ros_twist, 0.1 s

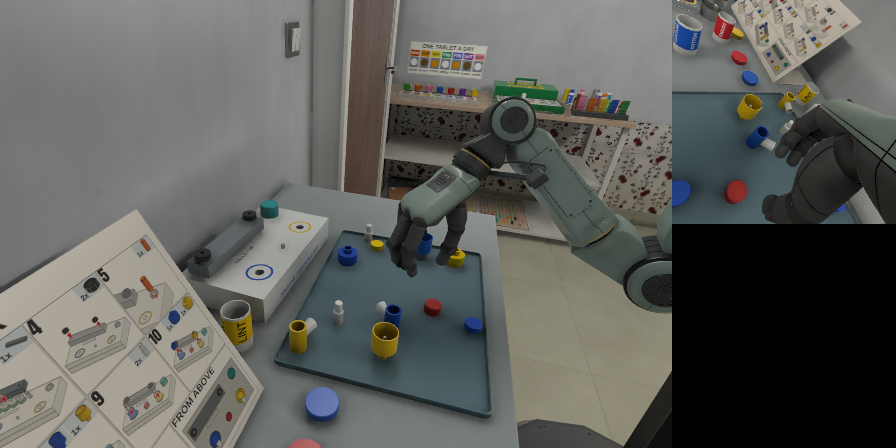R 489 -24 901, 1 -1 -100, 87 50 0, 48, tips 19 22 148, 30 89 150, 8 90 150, -14 48 80. Base. Camera 581 572 1291, 10 -87 -49, -99 -13 4

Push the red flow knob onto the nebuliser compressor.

twist: {linear: {x: -0.067, y: 0.037, z: -0.053}, angular: {x: 0.04, y: -0.03, z: 0.44}}
gripper: {position: 0.049}
thumb: {thumb_x: 0.000, thumb_y: 0.000, thumb_z: 0.000}
index: {index_x: 0.000, index_y: 0.000, index_z: 0.000}
middle: {middle_x: 0.000, middle_y: 0.000, middle_z: 0.000}
ring: {ring_x: 0.000, ring_y: 0.000, ring_z: 0.000}
cmd_vel: {linear: {x: 0.000, y: 0.000}, angular: {z: 0.00}}
